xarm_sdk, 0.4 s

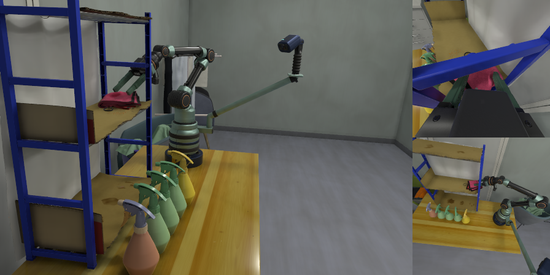R 313 -158 371, 75 -38 -55, -45 -89 1, 56. Camera 1427 287 570, -95 -12 -30, -14 99 4
arm.set_servo_cartesian([313.3, -158.4, 370.8, 179.4, -56.6, -26.1])
arm.set_gripper_position(600)

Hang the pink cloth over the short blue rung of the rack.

arm.set_servo_cartesian([317.8, -159.9, 364.9, 179.2, -56.6, -26.1])
